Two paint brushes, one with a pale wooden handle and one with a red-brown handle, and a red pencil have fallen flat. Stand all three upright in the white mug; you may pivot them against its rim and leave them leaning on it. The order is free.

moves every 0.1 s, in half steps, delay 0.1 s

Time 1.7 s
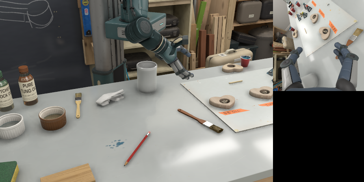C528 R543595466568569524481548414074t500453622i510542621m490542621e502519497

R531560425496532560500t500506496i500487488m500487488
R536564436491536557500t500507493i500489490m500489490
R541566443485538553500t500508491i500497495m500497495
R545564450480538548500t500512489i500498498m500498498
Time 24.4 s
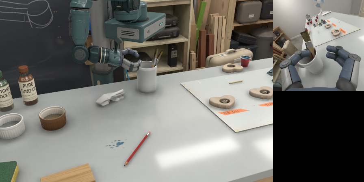C528 R501598489594528518505541409035t500475608i510524609m490524609e460530501

R500516420551522536500
R498516421550526537500
R498516423546528538500
R500518427544532539500
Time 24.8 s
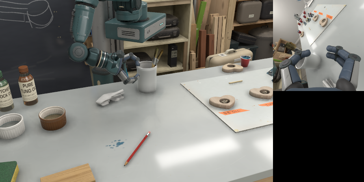C528 R500601474588545516479566428035t500475608i510524609m490524609e466531497

R503520430541534542500
R505520431537536543500
R507520435531538545500
R508522439527540544500
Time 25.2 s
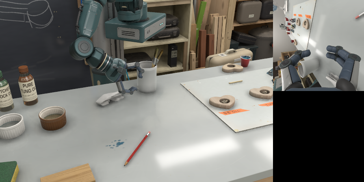C528 R500606458574567510442570459035t500475608i510524609m490524609e474531494

R506522441523544545500
R510522444519546546500
R511524448515546546500
R511526450509546548500
